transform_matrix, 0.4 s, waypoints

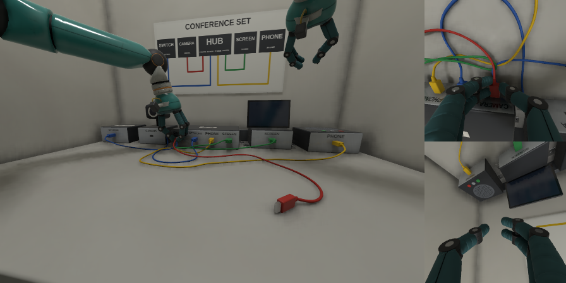R 681 13 1121, 77 -13 -63, 17 99 0, 20, tips 0 -19 145, 12 18 147, -12 18 147. L 548 383 892, 20 -11 -97, -22 97 -15, 9, tips 0 13 144, 12 -11 146, -12 -15 146. Base. Head 28 12. Camera 179 44 981, 86 46 -21, 47 -88 0
right matrix: -0.616 0.169 0.769 0.681 0.107 0.986 -0.131 0.013 -0.780 0.002 -0.626 1.121; gripper: 0.020; thumb: 0.000 -0.019 0.145; index: 0.012 0.018 0.147; middle: -0.012 0.018 0.147
left matrix: -0.956 -0.215 0.198 0.548 -0.239 0.965 -0.105 0.383 -0.168 -0.148 -0.975 0.892; gripper: 0.009; thumb: 0.000 0.013 0.144; index: 0.012 -0.011 0.146; middle: -0.012 -0.015 0.146
base: 0.000 0.000 0.000
head: 0.491 0.211

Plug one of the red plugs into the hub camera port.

right matrix: -0.617 0.169 0.769 0.682 0.107 0.986 -0.131 0.013 -0.780 0.002 -0.626 1.120; thumb: 0.000 -0.019 0.144; index: 0.012 0.018 0.146; middle: -0.012 0.018 0.146
left matrix: -0.956 -0.213 0.199 0.552 -0.239 0.964 -0.114 0.384 -0.168 -0.157 -0.973 0.894; gripper: 0.019; thumb: 0.000 0.022 0.145; index: 0.012 -0.020 0.147; middle: -0.012 -0.021 0.147
